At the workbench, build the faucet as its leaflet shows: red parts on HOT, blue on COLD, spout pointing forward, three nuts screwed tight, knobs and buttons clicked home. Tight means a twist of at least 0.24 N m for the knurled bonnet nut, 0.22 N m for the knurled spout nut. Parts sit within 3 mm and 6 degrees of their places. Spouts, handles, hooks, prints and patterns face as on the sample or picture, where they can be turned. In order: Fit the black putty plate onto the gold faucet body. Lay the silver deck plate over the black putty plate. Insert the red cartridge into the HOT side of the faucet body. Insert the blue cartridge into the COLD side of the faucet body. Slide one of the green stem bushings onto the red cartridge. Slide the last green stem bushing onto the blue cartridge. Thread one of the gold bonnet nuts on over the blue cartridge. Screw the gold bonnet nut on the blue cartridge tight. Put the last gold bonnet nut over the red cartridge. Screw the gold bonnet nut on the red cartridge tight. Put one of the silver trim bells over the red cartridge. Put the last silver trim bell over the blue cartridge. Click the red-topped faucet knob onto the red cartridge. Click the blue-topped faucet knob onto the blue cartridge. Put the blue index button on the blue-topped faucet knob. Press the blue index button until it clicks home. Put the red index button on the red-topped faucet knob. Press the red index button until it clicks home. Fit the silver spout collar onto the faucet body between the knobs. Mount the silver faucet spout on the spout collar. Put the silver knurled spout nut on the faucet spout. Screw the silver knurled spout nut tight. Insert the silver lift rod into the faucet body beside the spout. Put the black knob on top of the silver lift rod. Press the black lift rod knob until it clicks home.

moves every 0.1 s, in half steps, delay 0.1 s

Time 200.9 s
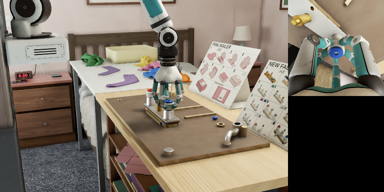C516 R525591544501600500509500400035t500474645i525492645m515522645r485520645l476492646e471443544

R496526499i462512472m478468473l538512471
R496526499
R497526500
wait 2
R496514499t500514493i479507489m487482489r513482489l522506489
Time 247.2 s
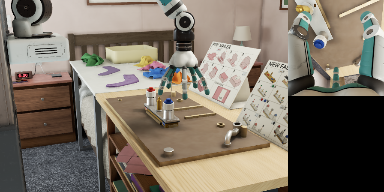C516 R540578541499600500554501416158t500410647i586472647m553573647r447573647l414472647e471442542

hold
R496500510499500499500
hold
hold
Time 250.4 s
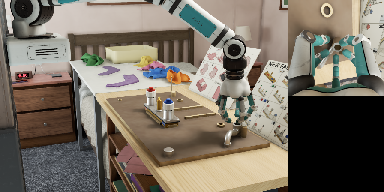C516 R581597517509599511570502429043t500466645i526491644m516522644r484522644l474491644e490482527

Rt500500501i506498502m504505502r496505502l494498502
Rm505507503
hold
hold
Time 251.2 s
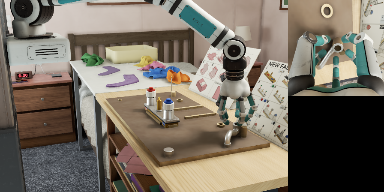C516 R581599518508599511570502429053t500465646i533489647m520528646r479528646l467489647e491484527

R500518503499500499500
hold
hold
R497500500
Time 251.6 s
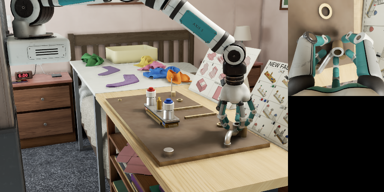C516 R582602518509599511570501429054t500465646i533489647m520528646r479528646l467489647e491486527

hold
Rt500503500i497501500m498497500r501498500l503501500
R497502500t500505500i495502500m497496500r502497500l505502500
hold
Rt500505500i495502500m497496500r503497500l505502500
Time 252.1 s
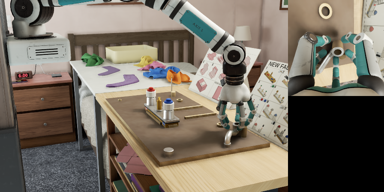C516 R581602518509599511570501429047t500469646i530490647m518525647r481526646l470490647e491486527

Rt500505500i495502500m497496500r502497500l505502500
Rt500505500i495501500m497496500r502497500l505502500
Rt500505500i495501500m497496500r502497500l505502500
Rt500505500i495501500m497496500r503497500l505502500
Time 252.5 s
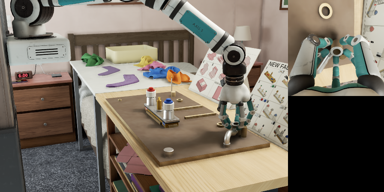C516 R581602518509599511570501429038t500474646i525492647m516521647r483523646l475492647e491486527

Rt500505500i495502500m497496500r503497500l505501500
Rt500505500i495502500m498498500r503497500l503501500
Rt500505500i495502499m500500499r503496500l500500499
Rt500499500i497501500r499500500
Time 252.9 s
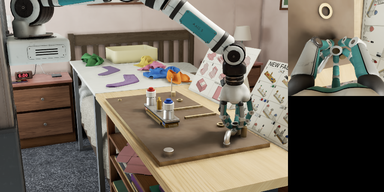C516 R581602518509599511570501429031t500479647i520493647m514519648r485521647l478493648e491486527

Rt500511494i484505491m488485491r510486492l518506491
Rt500522486i470509479m479472479r519474480l533511479
Rt500530479i462512467m475466468r525466468l541514467
Rr524467469l539514468
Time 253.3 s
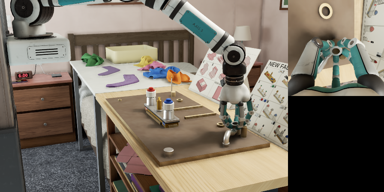C516 R581602518509599511570501429027t500481646i518494646m513518646r486520646l480493646e491486527

Rt500528480
Ri464513469m475467468
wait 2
R499498501t500522486i470510477m477473477r519472477l532513477
Rt500519488i474509481m479476480r517475480l529512480
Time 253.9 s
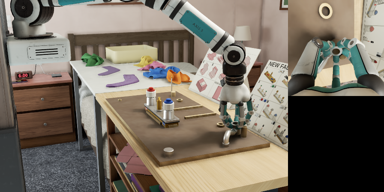C516 R581602518509599510570501429027t500482645i517494646m514517646r486520646l480493646e491486527

R497494500
R497490500
R497484500500502500500
R496482501
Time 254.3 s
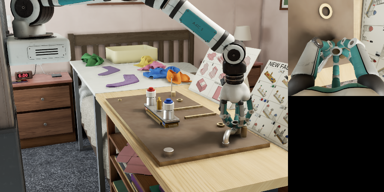C516 R582600518509599511570501429027t500482645i517494646m513518646r486520646l480493646e491484527

R490470507499506501500
R483456514500510503500
R466448528499516504500t500520487i472510479m479474478r519473478l530513478
R449448542499518504500
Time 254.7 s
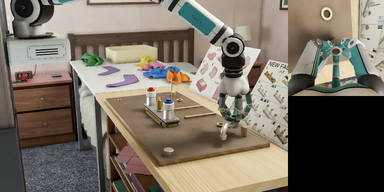C516 R579593520508599510566502425027t500482645i517494646m513518646r486520646l480493646e488474529

R432450556497522506500t500522486i470511477m478472476r520471476l532514476
R422456563497524506500t500524483i467511473m476470472r522469472l535515472
R416464569497524506500t500527481i464512469m474467468r524466468l538516468
R413468569497524506500
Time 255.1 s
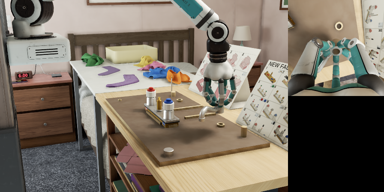C516 R564583532507600507552502415027t500482645i517495645m513518646r486520646l480493646e480455536

R413472569497524506500i465512470
R415474570497524506500
R415474570497526506500
R413474569497526506500
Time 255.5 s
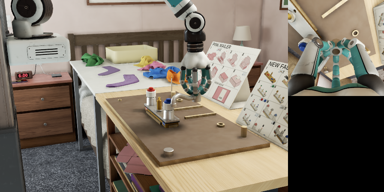C516 R546577546504600503536501407027t500483645i517495645m513517646r486520646l480493646e470441545

R413478569497524506500
R415482567496524504500
R420494564497522503500
R429506556499520504500
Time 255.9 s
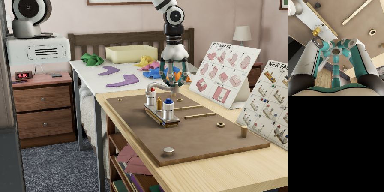C516 R528572561502600500518499402027t500483645i517495645m513517646r486520646l480493646e460432552

R447522541499518504500
R464530527497514503500t500526482i465512471m473469468r525466467l538517468
R480530514499508501500
R493522504
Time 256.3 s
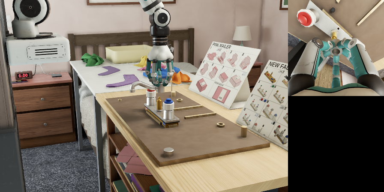C516 R517577569500600498507498400027t500483645i517495645m513517646r486520646l480493646e460433557

R497512497
hold
hold
hold
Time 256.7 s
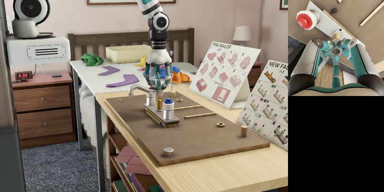C516 R517579569500600498506498400027t500483645i517495645m513518646r486520646l480493646e461433557

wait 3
R500502497
Rt500525483i466511472l538518468
hold
hold
R499506499500498503500
R500512497r525465466
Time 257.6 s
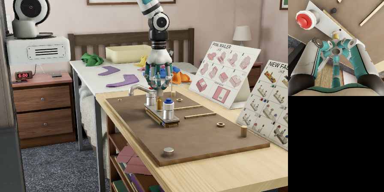C516 R517579569499600498507498400027t500482645i517495645m513518646r486520646l480494646e461434557

R500522497500498503500
R499528499
R497526497
R497518497
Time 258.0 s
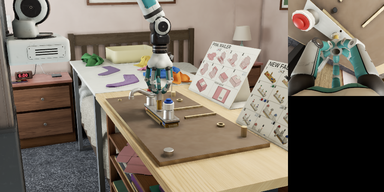C516 R517585569498600498508498400027t500482645i517495645m513518646r486520646l480494646e465437557

R497510497
hold
hold
R499510499
R499518499i467512473m473469469
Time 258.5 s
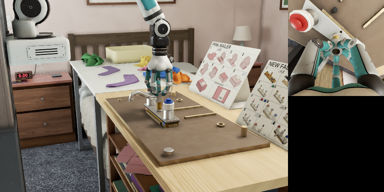C516 R517585569498600498508498400027t500482645i517495645m513518646r486520646l480494646e466438558

R499528499
R499534499
R499534499
R499528499
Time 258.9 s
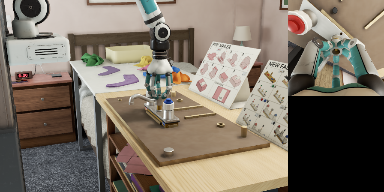C516 R517590569498600498508498400027t500483645i517495645m513518646r486520646l480494646e469441558

R497522497
R497518497
R497516497
R497514497
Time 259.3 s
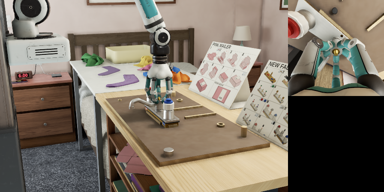C516 R517594569498600498508498400027t500483645i517495645m513518646r486520646l480494646e470443559

R497518497t499524484i467512474r525465465l537518469
R496522499
R494526497t500527481i464511469m476467468r523467470l539513468
R494528497
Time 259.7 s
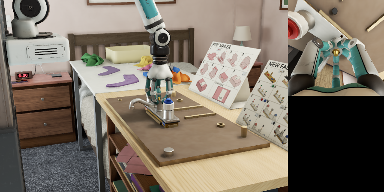C516 R517594569499600498508498400027t500483645i517495645m513518646r486520646l480494646e471443559

hold
hold
R496514496t500514492i480507487m485482487r513481488l522508487
R496502496t500499500i499500500m499500500r500499500l501500500
R494498497i500500501m500501500r500500501l500500501
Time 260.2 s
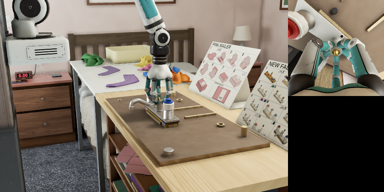C516 R517594569498600498508498400028t500482645i518494645m515517646r486521646l479493646e470443559

Ri500500499r500501500l500500499
R496500499t500500499i499500499l500500499
R497496497i500500499m500500499r500500499l500500499
R497486497t500495499i503499499m501503499r497503499l496499499
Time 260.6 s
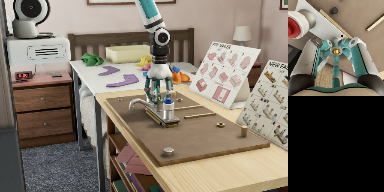C516 R517593569498600498508498400032t500480645i520494646m516519647r485522647l478492646e470442559

R499472496500498500500t500489501i510496500m504508500r494507500l491498500
R499448490500494500500t500487501i513496499m504510499
R500428477501490499500t500492502i509497501m502506501r497504501
R500432446501488499500t500497501i504499501m500502501r499500500
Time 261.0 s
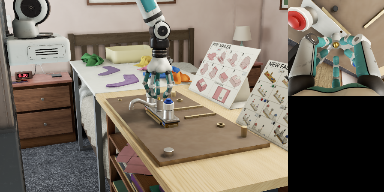C516 R517583567499600498512498401051t500468646i531490645m520527646r480528647l470490646e463435556

R502450417501488501500r501498500
R501480398501488501500
R501506393500486500500
R501524393500486500500
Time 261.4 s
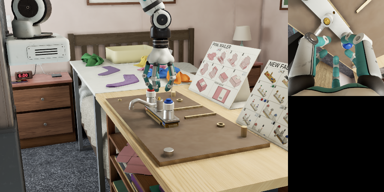C516 R518577544499600499523499403049t500467647i531490646m519527647r481526646l469490646e460432545

R499534394500486500500
R501538395499486499500
R501538395499486499500
R501538395500488500500
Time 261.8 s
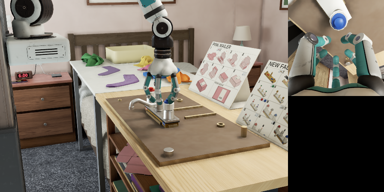C516 R518584525499600499532500405049t500467647i531490646m519527647r481526646l469490646e465436534

R501538395501488499500
R499538397499486499500
R499538397499486499500
R499538397500486500500
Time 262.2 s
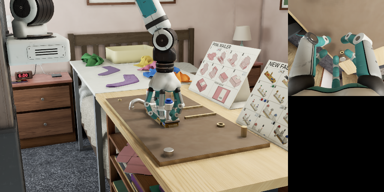C516 R519592502499600500541500409049t500467647i531490646m519527647r481526646l469490646e469444521

R499538400500486500500
R501538407499488499500
R501536418499490499500
R499528442499494499500
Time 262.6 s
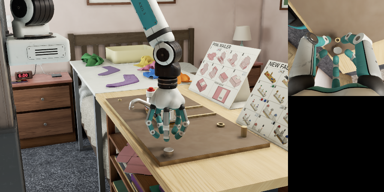C516 R520600482499600500549501413049t500467647i531490646m519527647r481526646l469490646e471453508

R499520467499496499500
R497510489
hold
hold
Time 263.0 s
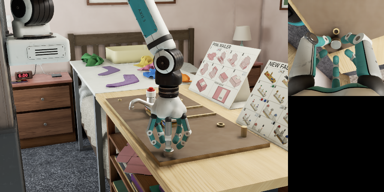C516 R520602478500600500551500414049t500467647i531490646m519527647r481526646l469490646e471456506

hold
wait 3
R497502503
hold
R497500503
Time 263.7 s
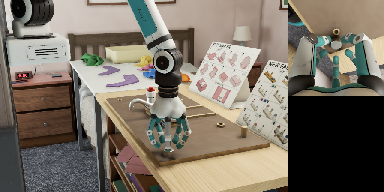C516 R520603478500600500550500414049t500467647i531490646m519527647r481526646l469490646e471456506

hold
hold
R497508500
R500514500
R500522500
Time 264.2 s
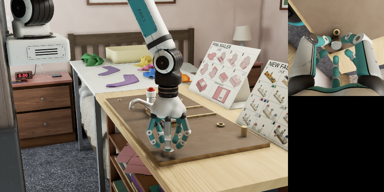C516 R520603478500600500550500414049t500467647i531490646m519527647r481526646l469490646e472456505

R499524501
R497522500
R497516500501500499500
R499510501
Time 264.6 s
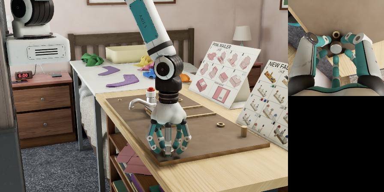C516 R520608478500600500550500414049t500467647i531490646m519527647r481526646l469490646e473460504

hold
hold
R497500500
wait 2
Rt500504500i497501500m498496500r502497500l502501501
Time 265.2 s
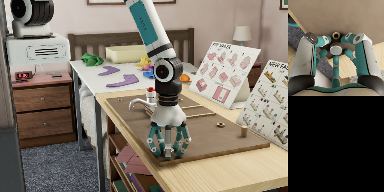C516 R520609478500600500550500414049t500467647i531490646m519527647r481526646l469490646e473460504

Rt500505500i496501500m497495500r503496500l504501501
Rt500505500i496501500m497495500l504501500
Rt500505500i496502500m496495500r503496500l506502500
Rt500505500i496502500m496495500r503496500l506502500
